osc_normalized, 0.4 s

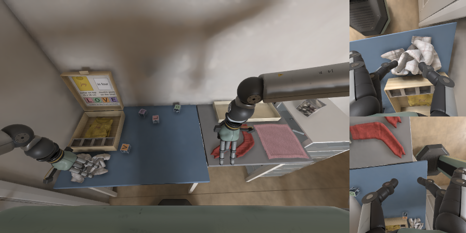R 408 -215 1061, -1 0 -100, -100 0 1, 42, tips 0 -31 145, 23 99 132, 0 29 146, -23 101 131. L 328 490 939, -1 0 -100, 20 98 0, 45, tips 0 33 145, 23 -99 132, 0 -29 147, -23 -99 132. Base. Head 0 52. Camera 129 1 1617, 61 0 -79, 0 -100 0

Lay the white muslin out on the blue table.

[0.000, 0.000, 0.000, 0.000, 0.000, 0.000, 0.33, 0.000, 0.000, 0.000, 0.000, 0.000, 0.000, 0.000, 0.000, 0.000, 0.000, 0.000, 0.000, -0.073, 0.143, -0.097, 0.010, -0.008, 0.076, 0.45, 0.000, -0.016, 0.001, 0.000, 0.000, 0.000, 0.000, 0.016, 0.000, 0.000, 0.000, 0.000, 0.000, 0.000, 0.000, 0.000, 0.000]
